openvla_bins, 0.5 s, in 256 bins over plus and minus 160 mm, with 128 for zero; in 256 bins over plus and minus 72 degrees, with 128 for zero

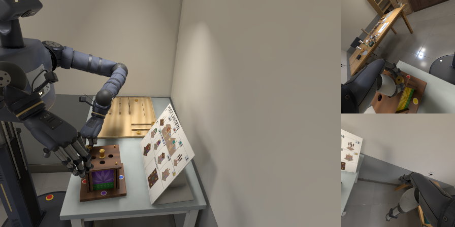R -253 114 549, -11 86 50, 96 23 -18, 96, tips 15 -12 123, 21 106 124, 4 106 125, -13 107 122, -28 104 102. L -355 142 969, -11 86 50, 35 -44 83, 17, tips 16 -31 124, 24 -63 125, 6 -63 125, -10 -41 57, -22 -41 51. Base. Camera 817, 11 -86 -50

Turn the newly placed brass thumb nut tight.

128 128 128 128 128 128 255 128 128 128 128 128 128 128 128 128 128 128 128 128 128 128 128 128 128 116 212 177 6 128 128 128 128 128 128 128 128 128 128 128 128 128 128 128 128 128 128
